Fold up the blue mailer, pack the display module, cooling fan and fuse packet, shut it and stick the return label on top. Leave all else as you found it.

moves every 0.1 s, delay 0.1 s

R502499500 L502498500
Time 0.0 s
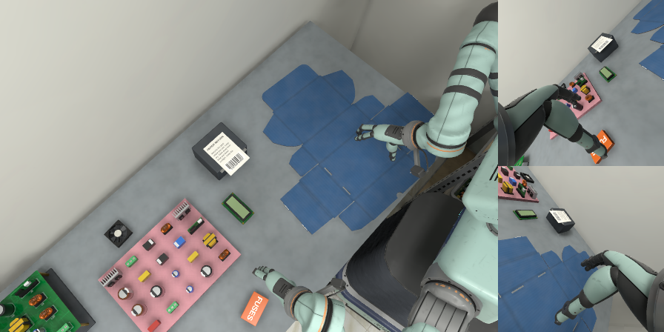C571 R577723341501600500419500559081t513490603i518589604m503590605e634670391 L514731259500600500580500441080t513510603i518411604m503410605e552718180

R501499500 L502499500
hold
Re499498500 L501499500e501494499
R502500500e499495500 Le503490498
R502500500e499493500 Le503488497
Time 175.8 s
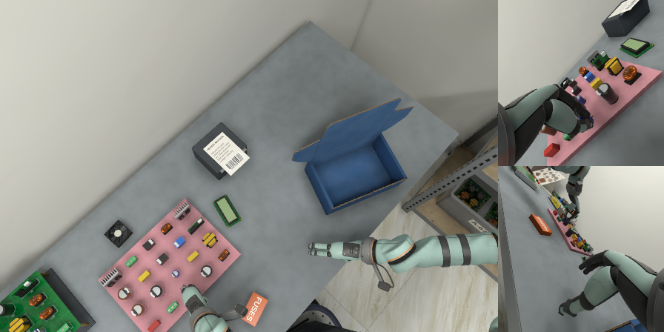C571 R548759279466594506407466516067t512499605i518579605m504579605e654703272 L464757255494600502570506429006t513472605i517457604m503448606e459740170

L494501510484503511500
L494501510485503510500
L494501508488502509500
L495503506491501507500
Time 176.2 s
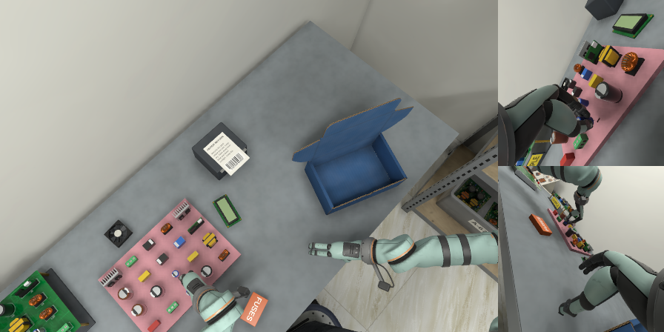C571 R548759279466594506407466516067t512499605i518579605m504579605e654703272 L461758259478596481566500425007t512472604i517457604m504449606e462739182

L497505502494501504500e499496509
L499506500498500502500e496496502
L499504499
hold
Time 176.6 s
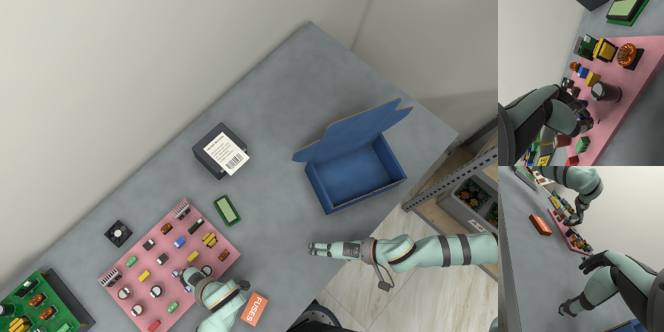C571 R548759279466594506407466516067t512499605i518579605m504579605e654703272 L460761259474593476566499425007t512473604i517457604m504449606e462738184

hold
hold
L501500499500501502500
L502502499500502504500
L502502498500502504500
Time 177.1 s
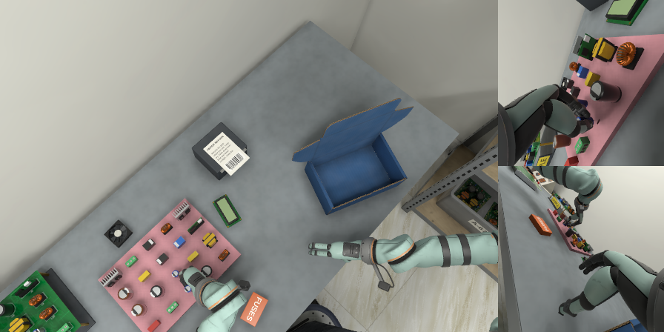C571 R548759279466594506407466516067t512499605i518579605m504579605e654703272 L460762259472593476566500424007t512473604i517457604m504449606e462738184

L501502498500501503500
L501503499500501502500
L500503499
hold
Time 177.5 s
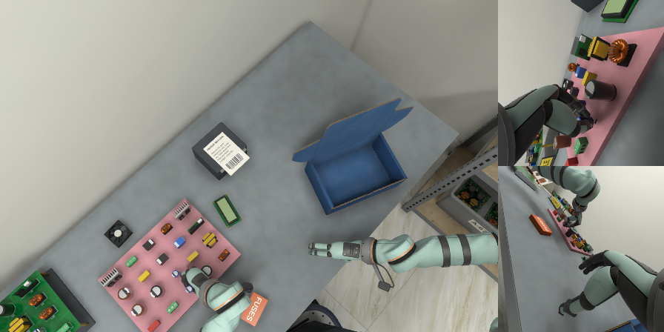C571 R548759279466594506407466516067t512499605i518579605m504579605e654703272 L460763259468592476564503423007t512473604i517457604m504449606e461738184

L500499499
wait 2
L500499499
L500501499
L500502499
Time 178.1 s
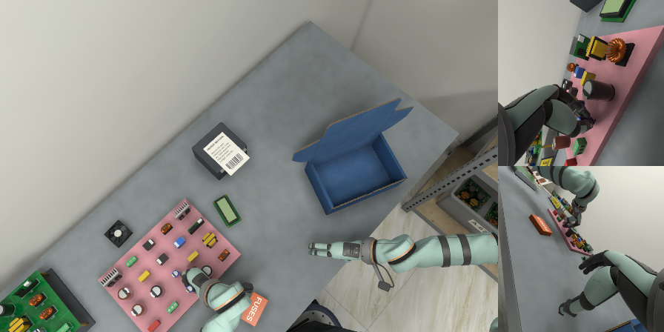C571 R548759279466594506407466516067t512499605i518579605m504579605e654703272 L460764259468592476564502423007t512473604i517457604m504449606e461738184

L500501499
L500501499
L500502499
hold
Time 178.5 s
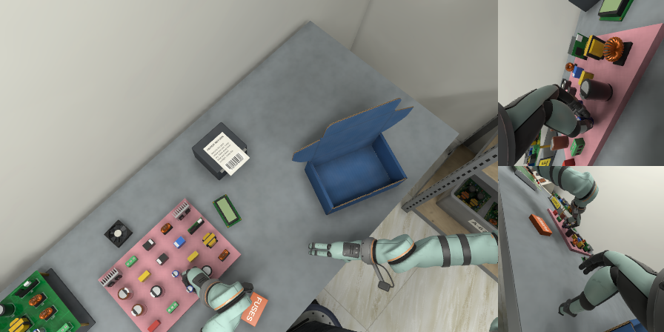C571 R548759279466594506407466516067t512499605i518579605m504579605e654703272 L460765259468592476564502423007t512473604i517457604m504449606e461738184

Lt500495499i500499500
hold
hold
hold
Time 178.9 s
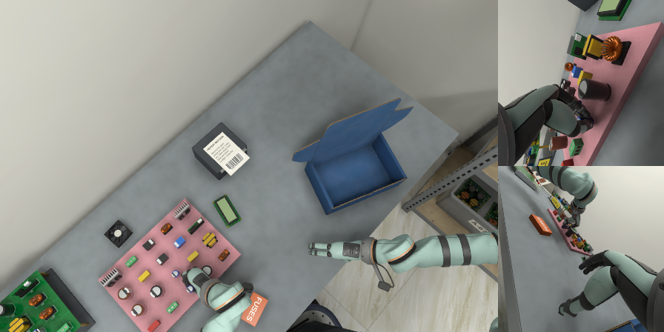C571 R548759279466594506407466516067t512499605i518579605m504579605e654703272 L460766259468592476564502423007t512472604i517457604m504449606e461738184

hold
L499499498
hold
hold
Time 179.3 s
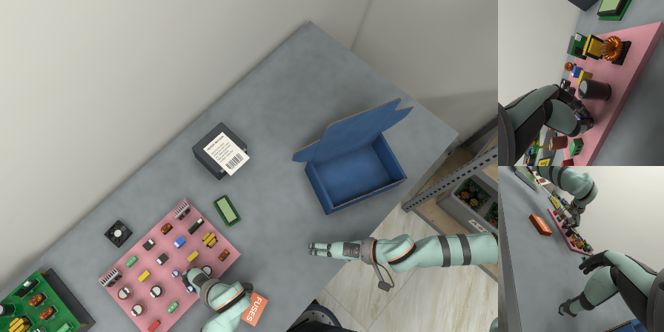C571 R548759279466594506407466516067t512499605i518579605m504579605e654703272 L460766259468592476564502423007t513472604i517457604m504449606e461738183

hold
Lt500498499m500502499
Lt500501500m500501500
Li500499500m500499500
Lt500502500i500498500m500498500
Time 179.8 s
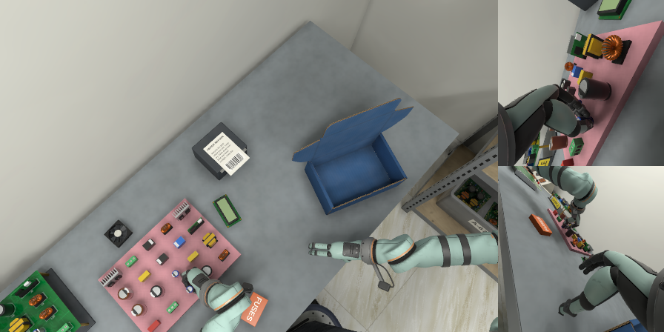C571 R548759279466594506407466516067t512499605i518579605m504579605e654703272 L460766259468592476564502423008t513473604i517457604m504448606e461738183

Lt500502500i500497500m500497500
Lt500503500i500496500m500497500
Lt500508500i500487501m500492500
Lt500506500i500487501m500494499
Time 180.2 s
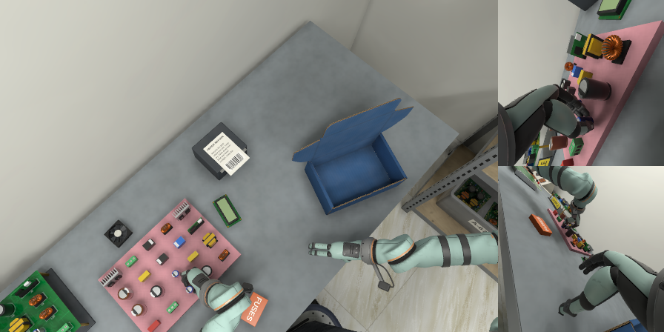C571 R548759279466594506407466516067t512499605i518579605m504579605e654703272 L460766259468592476564502423014t512476604i517453604m504445606e461738183

hold
Li500495500
hold
hold
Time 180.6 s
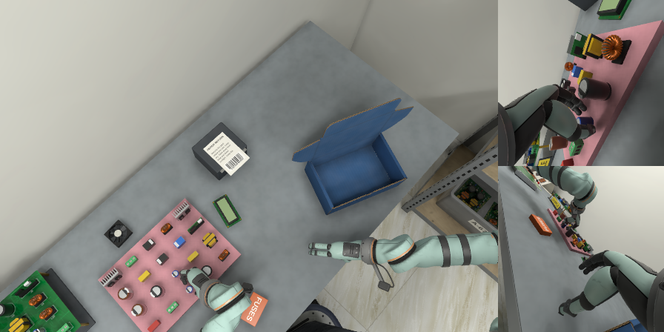C571 R548759279466594506407466516067t512499605i518579605m504579605e654703272 L460766259468592476564502423028t512481604i517441605m504440605e461738183

L500496499
L500491499
L500485499
L500479499
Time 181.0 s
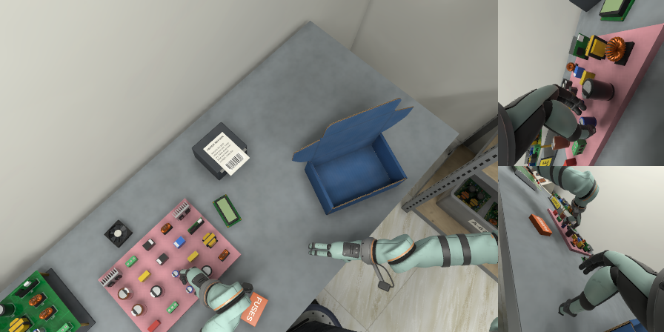C571 R548759279466594506407466516067t512499605i518579605m504579605e654703272 L460762259468592476564503423029t512481604i517440605m504439605e462738184

L500472499e505501507
L500465499e509501511
L500465499e512502512
L500472499
